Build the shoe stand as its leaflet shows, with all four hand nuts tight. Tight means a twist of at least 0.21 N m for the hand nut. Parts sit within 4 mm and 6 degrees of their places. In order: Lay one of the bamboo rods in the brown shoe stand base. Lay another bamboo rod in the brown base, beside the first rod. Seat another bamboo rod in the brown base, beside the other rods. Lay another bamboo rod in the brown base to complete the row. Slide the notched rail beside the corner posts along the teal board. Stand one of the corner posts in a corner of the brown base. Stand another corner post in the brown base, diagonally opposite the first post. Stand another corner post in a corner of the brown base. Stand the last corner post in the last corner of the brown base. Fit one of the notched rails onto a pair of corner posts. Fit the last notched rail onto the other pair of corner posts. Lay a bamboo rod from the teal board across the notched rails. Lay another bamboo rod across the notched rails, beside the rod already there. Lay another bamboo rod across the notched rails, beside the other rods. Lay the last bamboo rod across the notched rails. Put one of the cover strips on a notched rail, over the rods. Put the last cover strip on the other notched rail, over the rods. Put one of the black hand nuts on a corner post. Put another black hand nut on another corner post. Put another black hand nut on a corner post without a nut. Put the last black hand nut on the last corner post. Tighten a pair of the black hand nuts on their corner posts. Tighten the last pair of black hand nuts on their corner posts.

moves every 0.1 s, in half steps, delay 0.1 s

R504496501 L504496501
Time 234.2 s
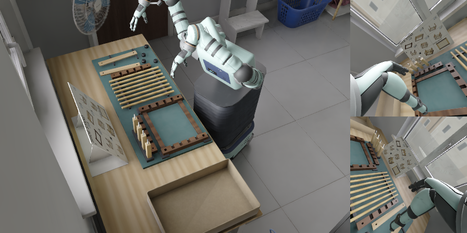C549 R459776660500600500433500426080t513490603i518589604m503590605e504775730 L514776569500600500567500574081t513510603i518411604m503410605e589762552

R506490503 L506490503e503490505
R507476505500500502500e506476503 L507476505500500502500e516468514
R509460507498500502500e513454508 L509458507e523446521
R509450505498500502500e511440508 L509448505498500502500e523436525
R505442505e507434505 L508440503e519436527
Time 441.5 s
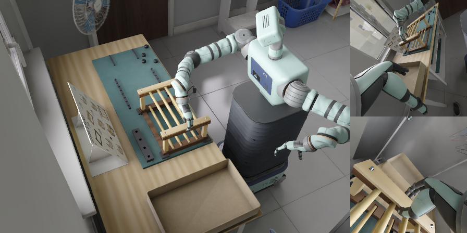C549 R524816516495600492535495407034t512517604i518563606m503564607e532792609 L630794459500600500597500475081t513510603i518411604m503410605e711774486

R482472572500512498500t500497500m500503498
R475484594500516498500i500501499m500500498
R472492605500516498500t501500500
R471496607501516496500t501500500
R472498605503518496500m500499500
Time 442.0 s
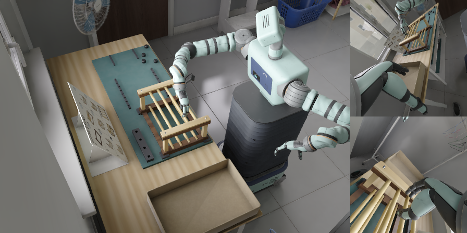C549 R519810535494600492525494403040t512513604i518566605m503567605e527791628 L630794459500600500597500475081t513510603i518411604m503410605e711774486

R473498607503518496500
R473496607503516496500
R471496607503516496500
R471498607503518496500
R471498607503518496500
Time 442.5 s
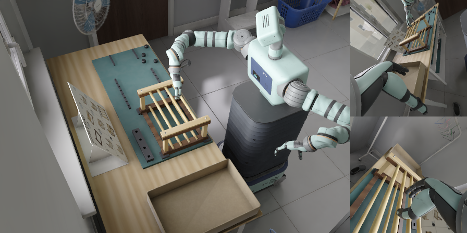C549 R511810564495600494508495400040t513513604i518566605m503566605e528791656 L631794459500600500597501475081t513510603i518411604m503410605e711774486

R471498607502516498500
R471498607502516498500
R471500607501518496500
R472506605501518496500
R472512605502516498500
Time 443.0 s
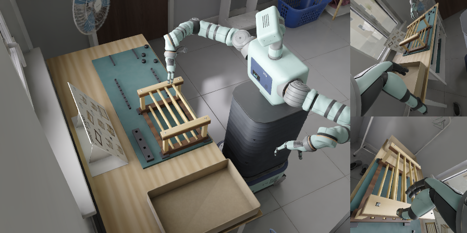C549 R503810592497600495492495400040t513513604i518566605m503566605e538787679 L630794459500600500597501475081t513510603i518411604m503410605e711774486

R472524601502516498500
R475534597502516498500
R475538597502516498500
R475538597502516498500
R475538596502516498500
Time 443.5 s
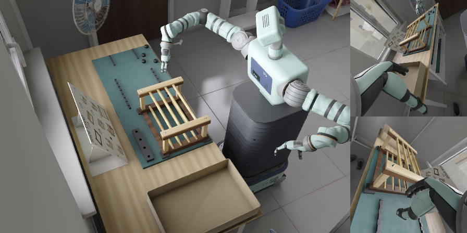C549 R495818620498600496476496403040t513513604i518566605m503566605e551782695 L630794459500600500597500475081t513510603i518411604m503410605e711774486

R475538596504516499500
R475540596504516499500
R475540596502516498500e518490513
R475538596502516500500e515498510
R477538596502516500500e515510510
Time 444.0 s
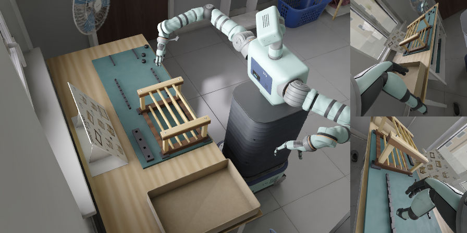C549 R488829646500600498462498408040t513513604i518566605m503566605e559779702 L630794459500600500597500475081t513510603i518411604m503410605e711774486

R477540596502516498500
R475540596504516499500
R476540592504516501500
R479540584502516500500
R486542557502510500500
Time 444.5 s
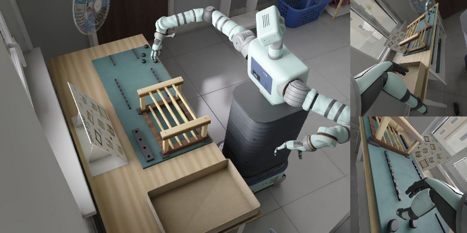C549 R480841672500600499448499414040t513513604i518566605m503566605e561785703 L630794459500600500597500475081t513510603i518411604m503410605e711774486

R494542527502504500500
R499524508502502500500
hold
R502498498
hold
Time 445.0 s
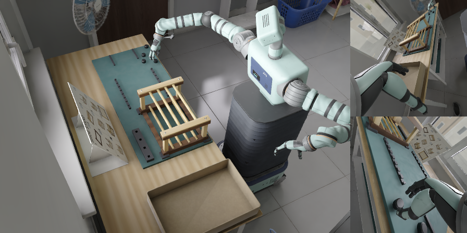C549 R478849681500600500444500417040t513513604i518566605m503566605e560792702 L630794459500600500597500475081t513510603i518411604m503410605e711774486

hold
hold
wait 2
R502494498
hold
R502496498
